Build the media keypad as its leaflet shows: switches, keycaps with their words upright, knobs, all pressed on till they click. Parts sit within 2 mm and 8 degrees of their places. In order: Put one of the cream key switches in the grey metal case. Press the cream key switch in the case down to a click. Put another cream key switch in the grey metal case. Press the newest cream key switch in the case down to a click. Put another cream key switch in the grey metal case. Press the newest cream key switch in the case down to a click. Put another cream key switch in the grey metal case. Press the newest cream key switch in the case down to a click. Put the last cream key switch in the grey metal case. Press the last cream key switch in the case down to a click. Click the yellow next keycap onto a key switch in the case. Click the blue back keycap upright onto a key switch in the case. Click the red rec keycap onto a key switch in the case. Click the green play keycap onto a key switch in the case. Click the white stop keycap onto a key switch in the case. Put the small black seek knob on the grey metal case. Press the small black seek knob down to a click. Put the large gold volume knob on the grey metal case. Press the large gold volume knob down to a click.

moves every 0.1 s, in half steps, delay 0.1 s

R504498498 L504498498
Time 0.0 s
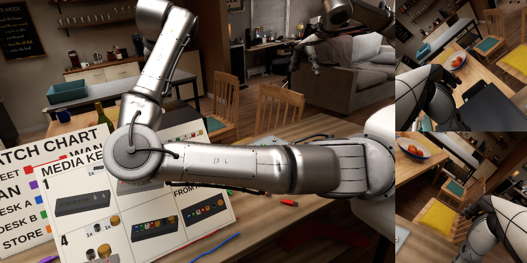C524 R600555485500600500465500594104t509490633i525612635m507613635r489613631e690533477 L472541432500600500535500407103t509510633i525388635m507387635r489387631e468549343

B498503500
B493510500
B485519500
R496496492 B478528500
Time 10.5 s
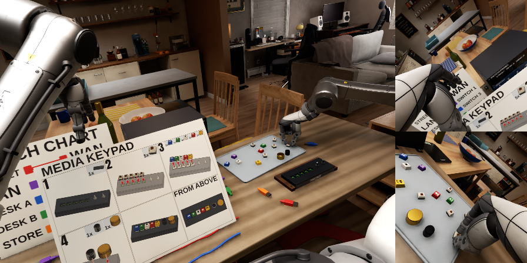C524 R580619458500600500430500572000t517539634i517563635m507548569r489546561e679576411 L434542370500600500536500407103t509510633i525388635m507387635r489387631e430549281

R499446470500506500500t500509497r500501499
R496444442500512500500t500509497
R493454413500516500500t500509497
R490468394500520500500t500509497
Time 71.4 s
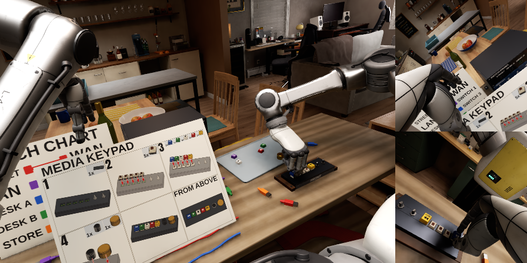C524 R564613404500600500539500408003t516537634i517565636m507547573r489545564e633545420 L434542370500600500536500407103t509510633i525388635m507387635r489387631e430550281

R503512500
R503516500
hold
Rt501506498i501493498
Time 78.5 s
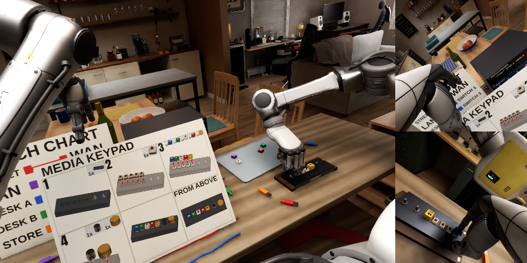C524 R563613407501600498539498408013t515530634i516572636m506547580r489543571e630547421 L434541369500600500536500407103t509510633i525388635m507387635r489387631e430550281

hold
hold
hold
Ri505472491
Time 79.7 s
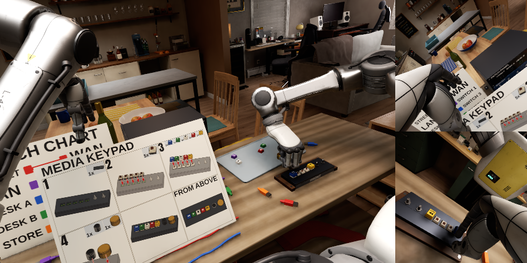C524 R563612409500600499539499408000t515530634i520546627m506547580r489543571e631546421 L434542370500600500536500407103t509510633i525388635m507387635r489387631e430550281

R504484495i496523508
R504484495i496523508
R503486497500500500500
R503490500i499506501
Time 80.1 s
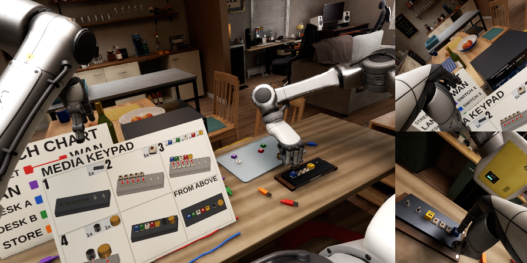C524 R563610408500600500539500408010t515531634i517565634m506547580r489543571e631545420 L434541369500600500536500407103t509510633i525388635m507387635r489387631e430549281

hold
hold
R501500498
Rt500499500i500502500
R505502491
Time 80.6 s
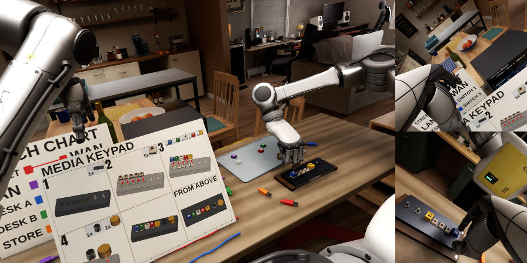C524 R563609408500600500539500408012t515531634i516570635m506547580r489543571e631544420 L434541370500600500536500407103t509510633i525388635m507387635r489387631e430549281

R509504484
R511506481
R511508481
R507512485
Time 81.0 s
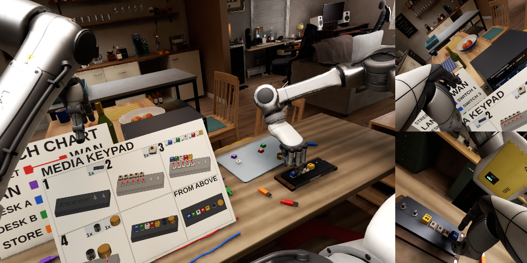C524 R564610405500600500539500408014t515530634i517571635m506547580r489543571e632544420 L434541370500600500536500407103t509510633i525388635m507387635r489387631e430549281

R502514494t500502500
R501514498t501506500i500496500e492502501
R503514500e494502500
Rt501505500e496506502
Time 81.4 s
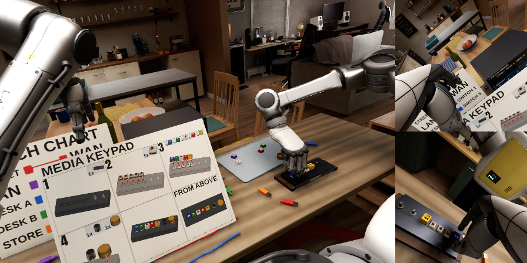C524 R564613404500600500539500408009t516533634i517570635m506547580r489543571e632545420 L434542370500600500536500407103t509510633i525388635m507387635r489387631e430549281

Rt501504500i500496500
Rt501504500i500496500
Rt500502500i500496500
Ri500499500
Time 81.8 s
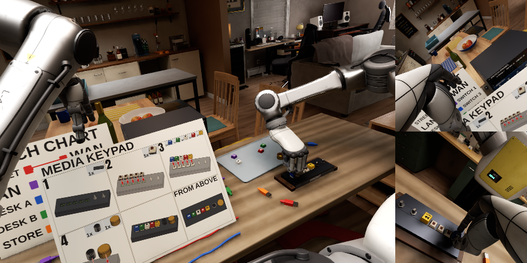C524 R564614404500600500539500408004t516537635i517566636m506547580r489543571e632545421 L434541370500600500536500407103t509510633i525388635m507387635r489387631e430549280

Rt501506498i501496498
Rt501510497i501492497m500500497r500500497
Rt501512496i501489497
Rt501511496i501490497m500500497r500500497
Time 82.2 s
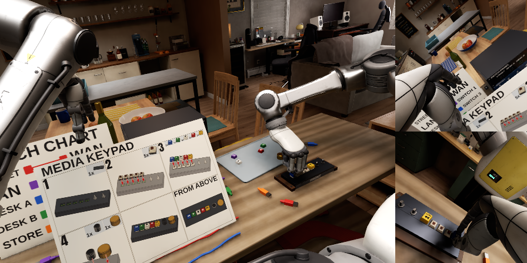C524 R564614404500600500539500408002t516538634i517565635m506547578r489544569e632545421 L434542370500600500536500407103t509510633i525388635m507387635r489387631e430549280

R503502497t501511496m500500497r500500497
R501506498t501511497m500500497r500500497
R503510500t501511497m500500497r500500497
R503516500t501511497m500500497r500501497
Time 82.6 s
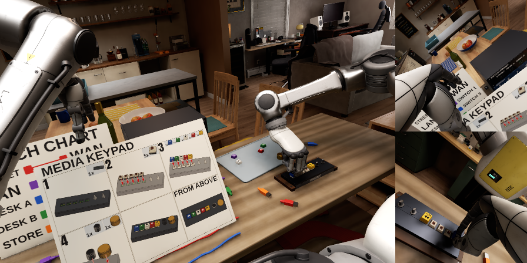C524 R564614404500600500539500408002t516538634i517564635m507548575r489544566e632546421 L434541369500600500536500407103t509510633i525388635m507387635r489387631e430549280

Rt501512496m500500497r500501497
R503514500t501512497m500500497r500501497
Rt501512497m500500497r500501498
Rt501512497m500500497r500501498
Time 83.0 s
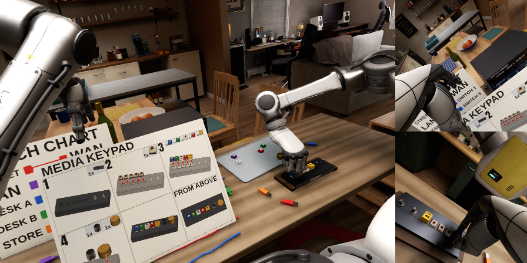C524 R564614404500600500539500408003t516537634i517564635m507548572r489545562e632546421 L434541369500600500536500407103t509510633i525388635m507387635r489387631e430549281

Rt501510497i501493498
R503506500t500504499i500497499m500500501r500500501
R503498500t500499500i500501500r500499501
hold
Rt500499500
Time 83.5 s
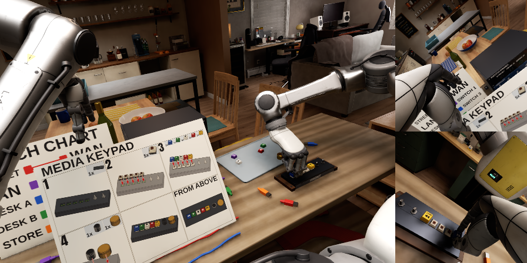C524 R564614404500600500539500408004t516537634i517565635m507548570r489545561e632546421 L434542370500600500536500407103t509510633i525388635m507387635r489387631e430549281

R503498497t500499500i500501500
R503492497t500497500i500502500
R503474500t499492499i500507500m500500502r500500503
R500456506500504500500i499506500m500501504r500499506
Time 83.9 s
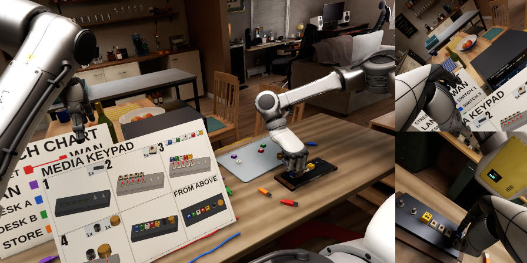C524 R564614404500600500539500408007t516534634i517567635m507548571r489545562e632546421 L434542370500600500536500407103t509510633i525388635m507387635r489387631e430549281

R489458541500524500500t499495500m500501504r500499506
R477474583500546500500m500500502r500499506
R471492612500566500500m500500502
R467498624502578501500t500501500m500500502r500500503
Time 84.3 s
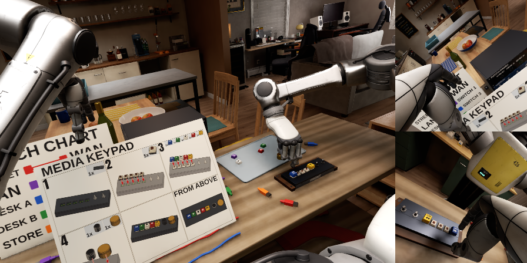C524 R562606413500600500523500403017t515527634i516573635m507549575r489543568e633544420 L434541369500600500536500407103t509510633i525388635m507387635r489387631e430549280

R465502625502586501500m500500502
R468506622503588500500m500500502
R471512609503584500500m500500502e489524504
R475518592504578501500m500500502e497520503
